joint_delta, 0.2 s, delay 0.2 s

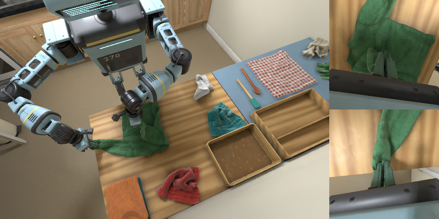R joints 102 61 -92 99 92 -66 -63, 508 -308 866, 9 26 -96, 98 14 12, 4. L joints 109 6 -87 79 86 -82 -23, 520 -59 948, 4 -17 -98, -100 8 -5, 4. Torso joints 435. Base. Camera 888 6 1704, -45 13 -88, 37 93 -5

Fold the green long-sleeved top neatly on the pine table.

R500500500500500500500502 L481544487578499493462497 B500500500
